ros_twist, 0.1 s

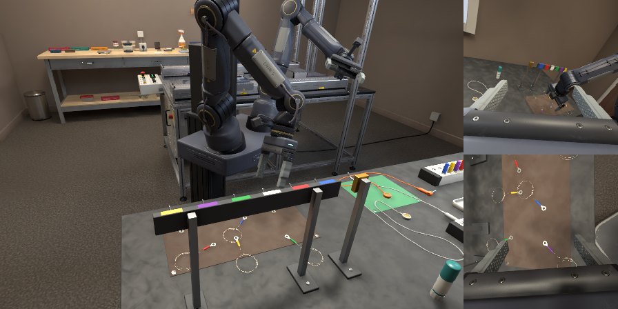R 360 -316 106, 5 -45 -89, -83 48 -29, 110. L 402 74 356, 35 -94 -7, -88 -35 32, 110. Camera 671 -926 525, -53 72 -46, 80 60 2

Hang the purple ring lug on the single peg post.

right_twist: {linear: {x: 0.039, y: 0.029, z: -0.061}, angular: {x: -0.41, y: 0.60, z: 1.09}}
right_gripper: {position: 0.110}
left_twist: {linear: {x: 0.000, y: 0.000, z: 0.000}, angular: {x: 0.00, y: 0.00, z: 0.00}}
left_gripper: {position: 0.110}
